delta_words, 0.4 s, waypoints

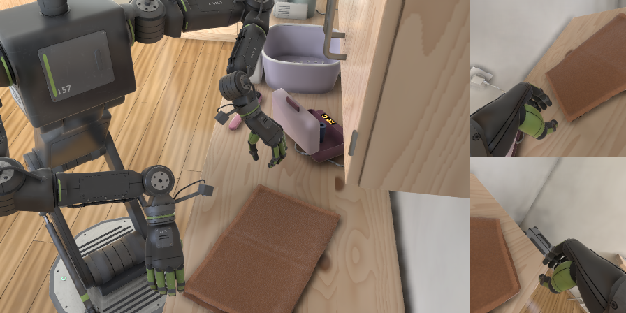R -122 889 593, 2 99 -11, 19 -11 -98, 20, tips 15 29 124, 21 64 126, 4 65 126, -13 64 122, -27 67 109. L 82 876 969, -3 100 3, -88 -4 48, 31, tips 15 -24 124, 21 -70 125, 4 -70 125, -13 -69 122, -28 -72 109. Camera 991, 0 67 75, 100 0 0

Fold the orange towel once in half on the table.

R left 1 up 19 near 2 tipaway 0 close 1t500499500i500501500m500501500r500500500l500500500 L right 2 up 10 away 1 tipaway 0t500500500i500500500m500500500r500500500l500500500
